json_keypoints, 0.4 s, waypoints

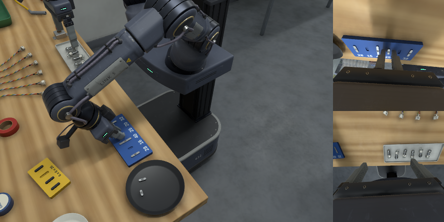R 445 5 991, 0 0 -100, 0 -100 0, 110. L 464 319 826, -50 1 -87, -2 -100 0, 15. Camera 632 780 1431, -41 -54 -74, -80 60 0
{"right": {"points": [445.6, 5.1, 1110.6, 445.4, 69.9, 990.5, 445.3, -60.1, 990.7]}, "left": {"points": [523.8, 318.6, 930.4, 463.7, 302.1, 826.4, 464.2, 336.9, 826.4]}}

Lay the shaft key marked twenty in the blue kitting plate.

{"right": {"points": [445.5, 4.9, 1110.6, 445.4, 69.8, 990.6, 445.4, -60.2, 990.7]}, "left": {"points": [525.0, 323.3, 942.4, 464.6, 307.1, 838.5, 465.4, 341.9, 838.5]}}
